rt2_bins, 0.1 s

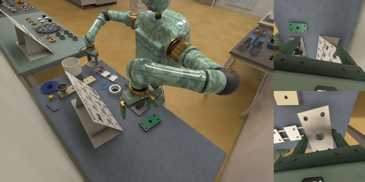R 416 -367 97, 0 -1 -100, 48 -88 1, 70. L 435 388 329, 0 1 -100, 100 0 0, 110. Base. Camera 626 653 792, -39 -57 -73, -86 50 7

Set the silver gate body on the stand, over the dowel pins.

0 125 149 133 129 128 144 116 128 128 128 128 128 128 0 128 128 128
